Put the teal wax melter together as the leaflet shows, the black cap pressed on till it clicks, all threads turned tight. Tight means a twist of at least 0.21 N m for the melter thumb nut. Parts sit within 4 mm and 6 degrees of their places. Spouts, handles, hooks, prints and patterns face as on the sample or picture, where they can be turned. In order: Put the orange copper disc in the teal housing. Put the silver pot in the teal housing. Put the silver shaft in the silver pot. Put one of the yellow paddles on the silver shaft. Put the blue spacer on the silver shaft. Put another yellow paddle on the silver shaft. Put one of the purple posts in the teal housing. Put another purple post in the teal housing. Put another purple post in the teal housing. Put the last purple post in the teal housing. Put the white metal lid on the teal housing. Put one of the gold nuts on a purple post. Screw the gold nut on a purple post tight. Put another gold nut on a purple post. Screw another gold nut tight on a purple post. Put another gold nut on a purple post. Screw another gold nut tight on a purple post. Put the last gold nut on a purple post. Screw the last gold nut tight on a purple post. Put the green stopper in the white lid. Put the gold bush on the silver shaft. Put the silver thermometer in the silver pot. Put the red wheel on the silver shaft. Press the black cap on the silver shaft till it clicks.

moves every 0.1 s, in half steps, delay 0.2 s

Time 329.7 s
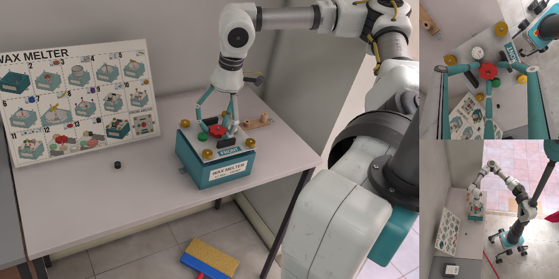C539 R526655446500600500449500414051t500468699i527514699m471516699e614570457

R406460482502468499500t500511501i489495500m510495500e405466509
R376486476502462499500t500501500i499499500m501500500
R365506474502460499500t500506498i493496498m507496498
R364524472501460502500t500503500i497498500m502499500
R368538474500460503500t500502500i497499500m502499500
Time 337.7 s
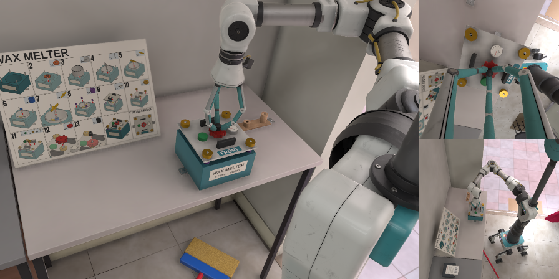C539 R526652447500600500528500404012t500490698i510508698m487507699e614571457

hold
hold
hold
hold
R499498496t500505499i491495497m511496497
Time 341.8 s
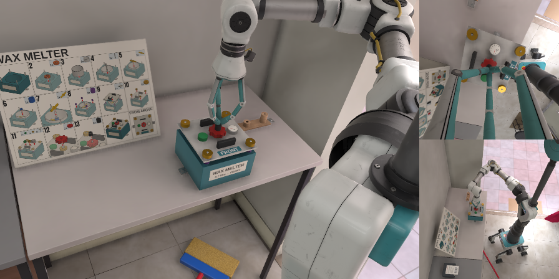C539 R526647447500600500528500404000t500495700i506503700m496503700e614569457

R500508497t500505498
R500510497
R500510497t500505498m506496498
Rt500508497i490495496m510494496
hold
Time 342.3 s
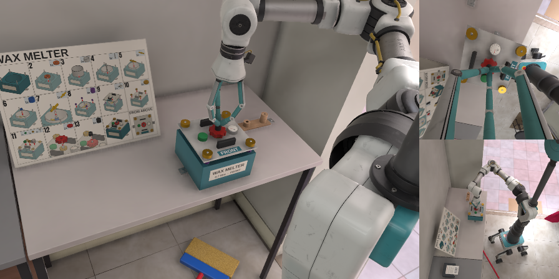C539 R526648447500600500528500404000t500495700i506503700m496503700e614570457

Rt500509497m510493496
hold
hold
R502512499
R502516499
R502522499
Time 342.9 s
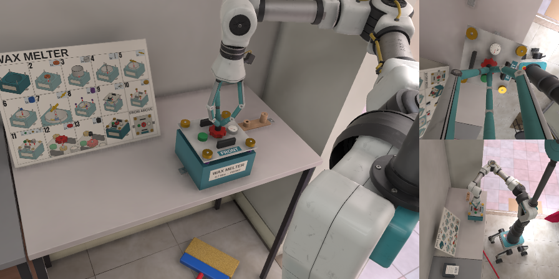C539 R526648446500600500528500404000t500495699i506503700m496503700e614570457

R503524498
hold
R502526499
hold
hold
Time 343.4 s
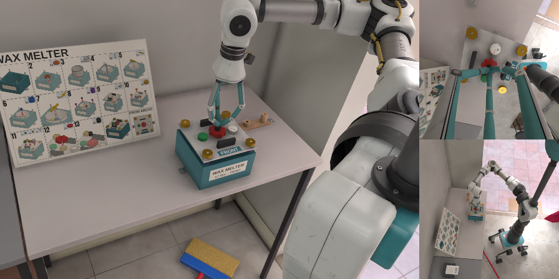C539 R526649446499600500528501404000t500495699i506503699m497503699e614570457

R502486499t500508498
R503468498t500498499i499500499m500499499
R511434492t500477501i518511501m481510501
R523404481t500466500i532519500m466519500
R541392468t500466500i531518500m468518500
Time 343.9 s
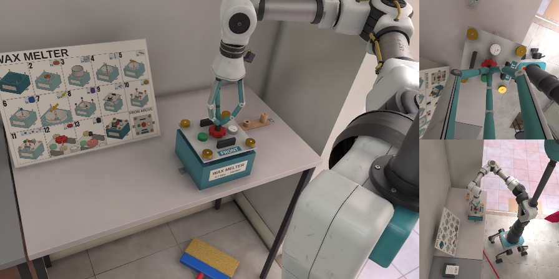C539 R526647447500600500528500404001t500493699i506503699m495503699e614570457

R554398461
R558418461t500492500
R553440464m498501500e547494483
R534464475e531494488
R517482485
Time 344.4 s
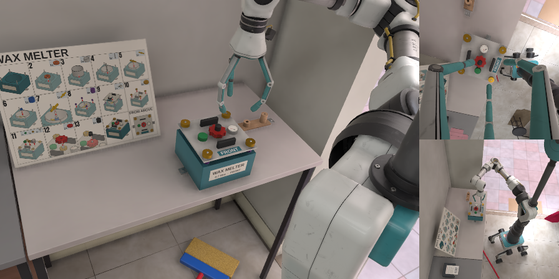C539 R535627441499600500528500404079t500454700i540523699m461523699e621566455

hold
hold
hold
hold
hold
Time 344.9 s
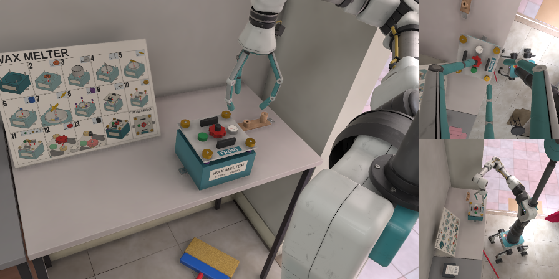C539 R538624439500600500528500404080t500454700i540523699m460523699e625565453

hold
hold
hold
hold
hold
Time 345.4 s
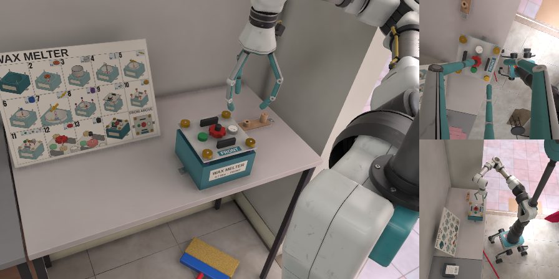C539 R538624439500600500528500404080t500454700i540523699m460523699e625565453

done
